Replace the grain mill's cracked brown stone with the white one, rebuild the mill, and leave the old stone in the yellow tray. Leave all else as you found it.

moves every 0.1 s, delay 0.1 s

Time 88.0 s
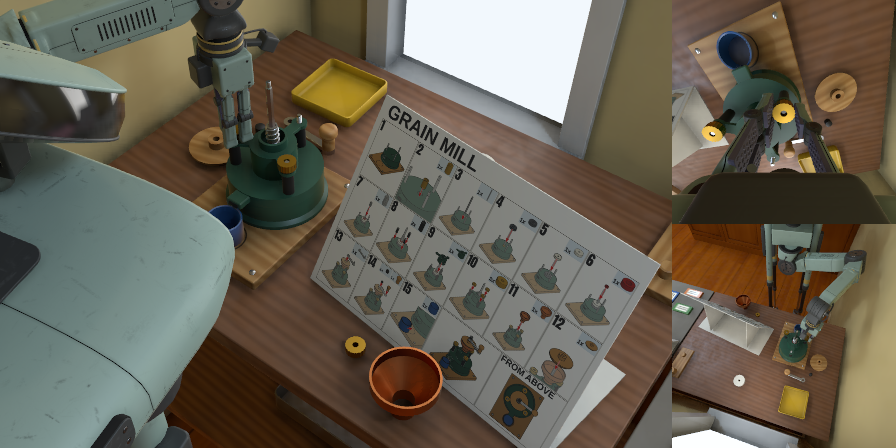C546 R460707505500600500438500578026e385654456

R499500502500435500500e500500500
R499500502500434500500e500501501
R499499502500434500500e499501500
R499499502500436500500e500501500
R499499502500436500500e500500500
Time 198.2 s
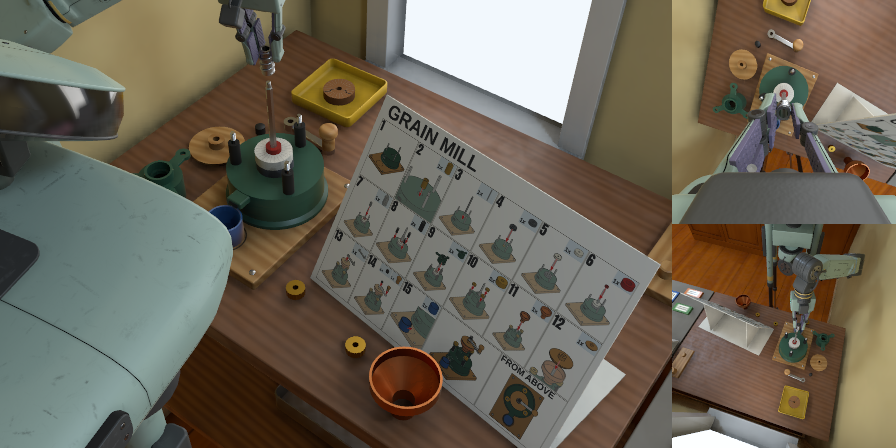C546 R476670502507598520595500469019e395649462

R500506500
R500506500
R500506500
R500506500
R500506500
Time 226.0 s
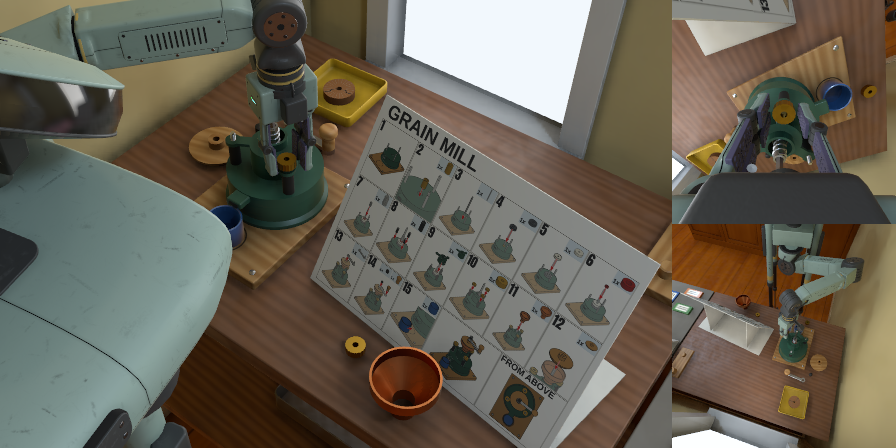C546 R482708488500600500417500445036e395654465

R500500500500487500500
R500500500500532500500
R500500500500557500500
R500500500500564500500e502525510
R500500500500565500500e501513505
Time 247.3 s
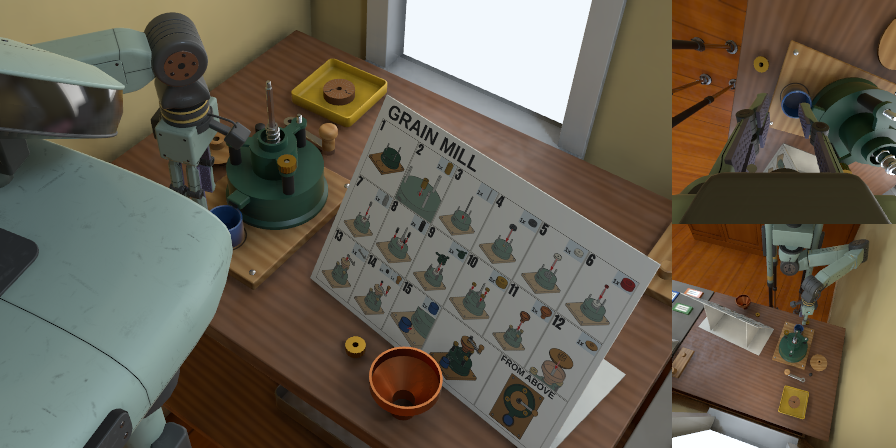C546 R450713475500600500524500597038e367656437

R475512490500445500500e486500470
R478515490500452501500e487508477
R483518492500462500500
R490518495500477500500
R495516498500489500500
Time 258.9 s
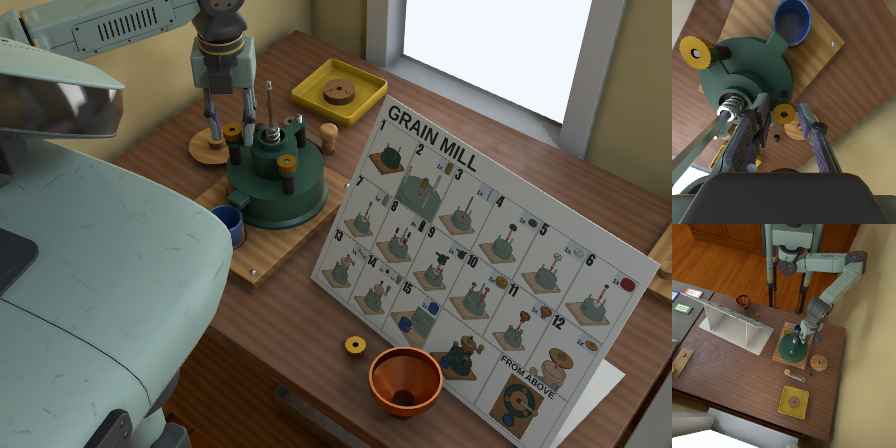C546 R461708505500600500400500492036e384654457

R500501500500436500500e500501501
R500501500500438500500e500501501
R500501500500437500500e501497499
R500500500500444500481e500503501
R500500500500485500500
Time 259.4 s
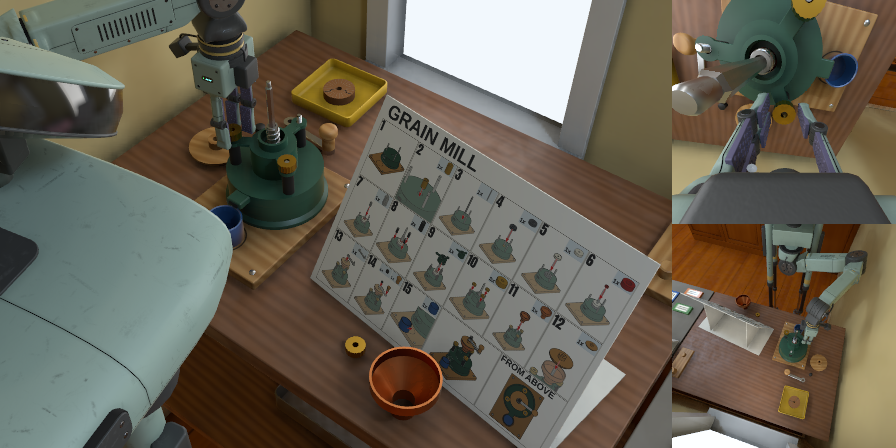C546 R461708505500600500463500407036e384654457

R500500500500531500500
R500500500500558501500e499520508
R500500500500564500500
R500500500500565500500
R500500500500565500500e500505502
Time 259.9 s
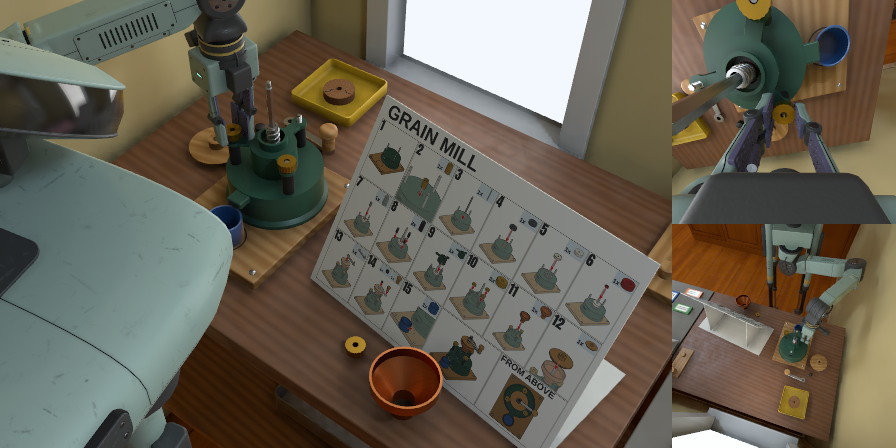C546 R461708505500600500415500447026e384662460

R500500500500564500500
R500500500500563500500e500494498
R500500500500563500500
R500500500500563500500e500501500
R500500500500564500500e501498500
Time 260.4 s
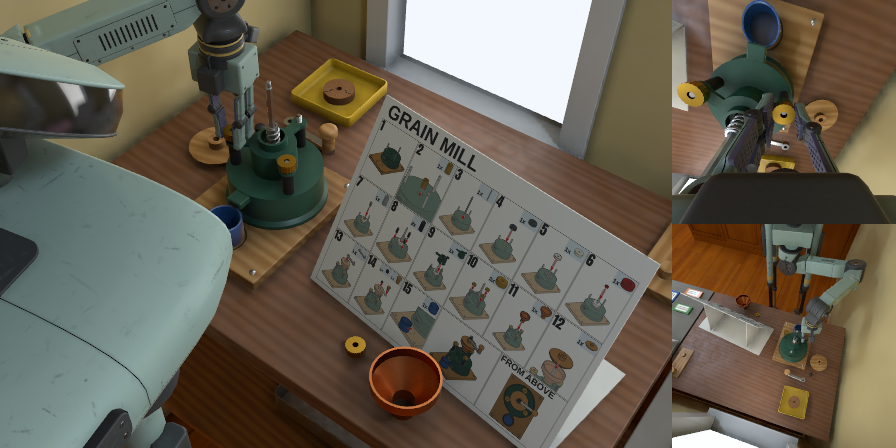C546 R461708505500600500416500554025e383664460

R500500500500563500500
R500500500500563500500e501498500
R500500500500564500500e501499500
R500500500500564501500e501498500
R500500500500563501500e500499500
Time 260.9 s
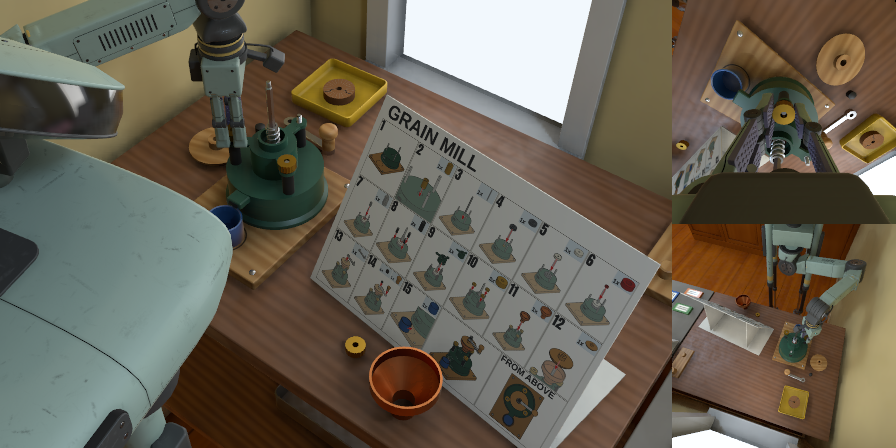C546 R461708505500600500512500599025e383664460

R500500500500563500500
R500500500500564500500e500498499
R500500500500564500500e500500500
R500500500500565500500e500500500
R500500500500564500500e500499500
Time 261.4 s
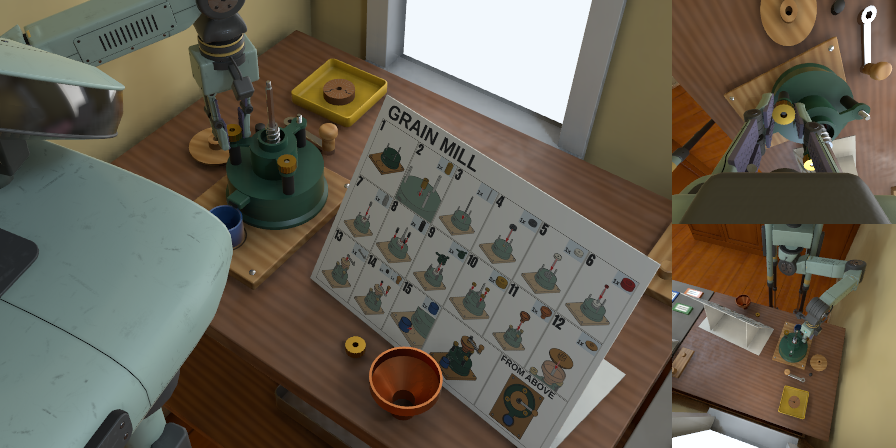C546 R461708505500600500594500533025e384664461

R500500500500564500500
R500500500500564500500
R500500500500559500500
R500500500500539500500
hold
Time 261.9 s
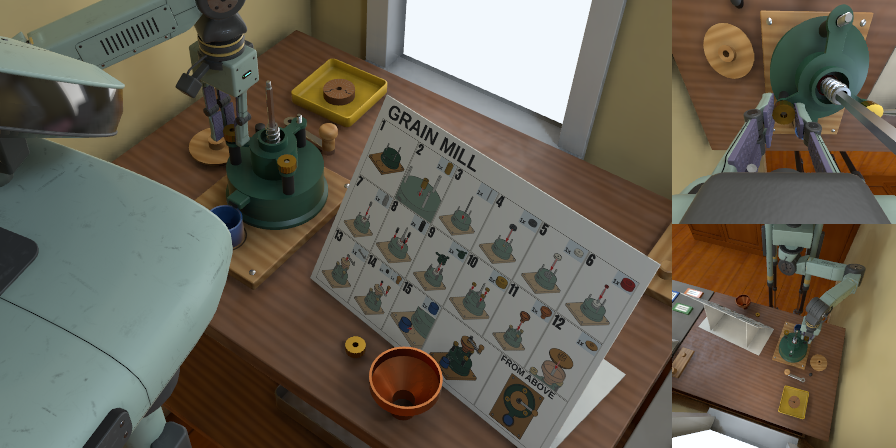C546 R461708505500600500574500433025e384668462

hold
hold
R500500500500475500510
R499500500500450500500e499483494
R499499500500437500500
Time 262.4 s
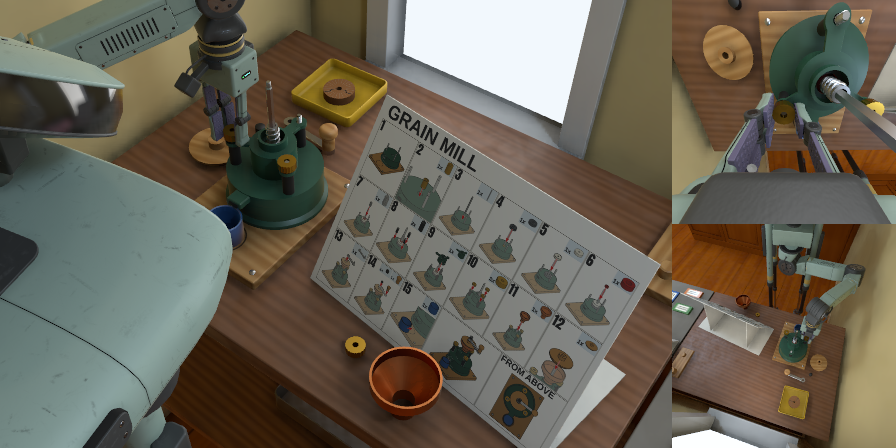C546 R461708505500600500583500445025e384669462

R499499500500436500500
R500499500500437500500
R500499500500436500500
R500499500500436500500
R499500500500435500500
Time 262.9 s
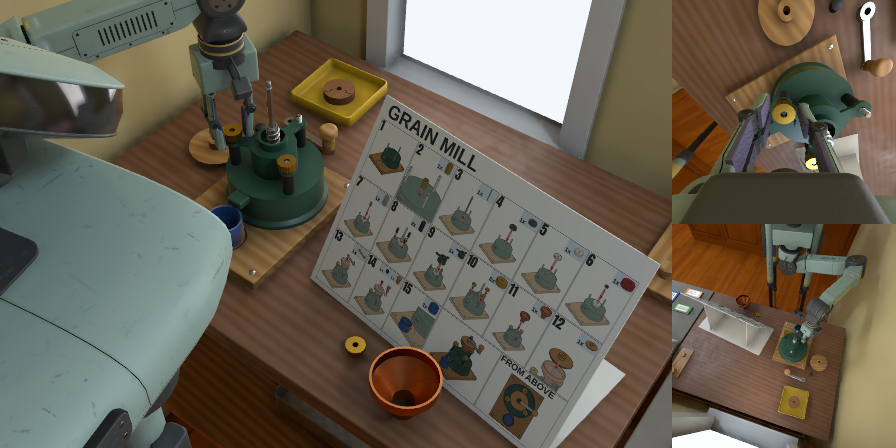C546 R461708505500600500586500551035e384659459

R500500500500436500500e501492497
R500500500500435500500e500498499
R501500500500437500500e500503501
R499500500500437500500e499500499
R500499500500436500500e499502500
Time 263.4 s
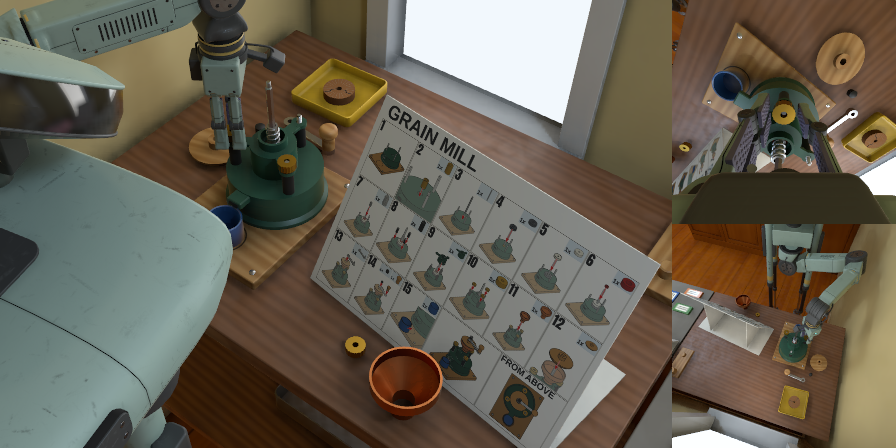C546 R461708505500600500491500600035e384654457

R500499500500437500500e499499499
R500500500500436500500e500502501
R500500500500437500500e500499500
R500500500500437500500e500502501
R500500499500437500500e501499500
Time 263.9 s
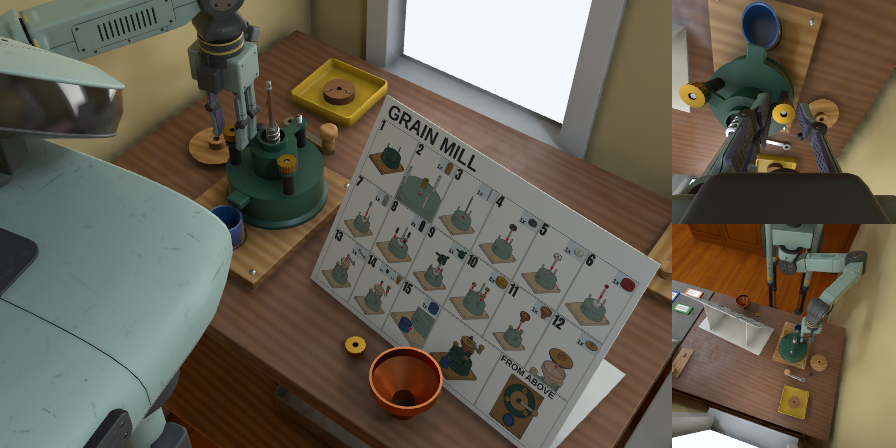C546 R461708505500600500406500535035e384655457

R500500500500437500500e499502500
R500500500500437500500e500500500
R500500500500436500500e500502501
R500500500500436501500e501495498
R500499500500437500500e500500500
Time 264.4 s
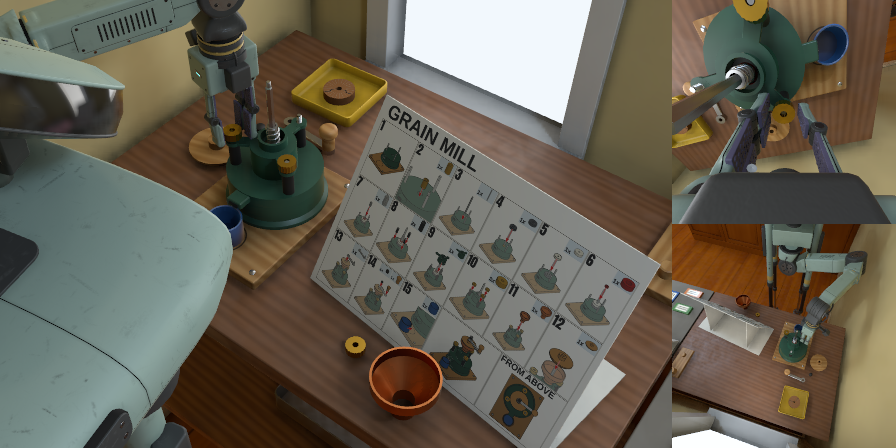C546 R461708505500600500427500432035e384655457

R500499500500444500482e500499500
R500500500500485500500
R500501500500532500500
R500501500500559500500
R500500500500563500500
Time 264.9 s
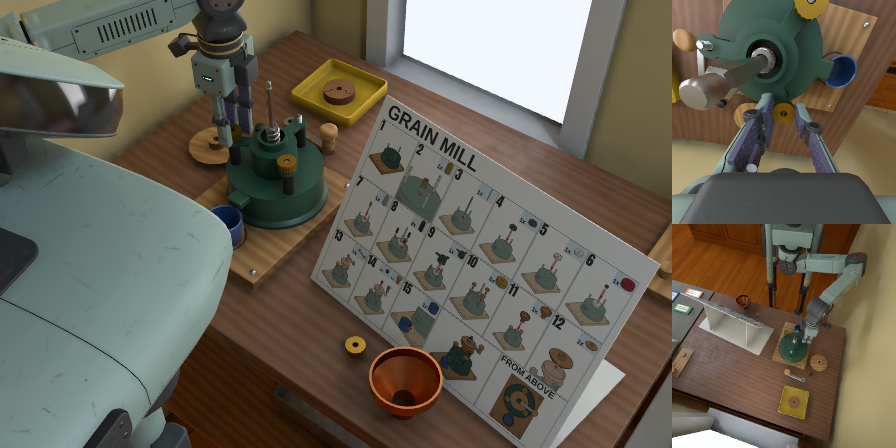C546 R460708505500600500446500416026e384656458

R500500500500564500500
R500500500500564500500e500512504
R500500499500564500500e500506502
R500500499500564500500
R500500499500565500500e500499500
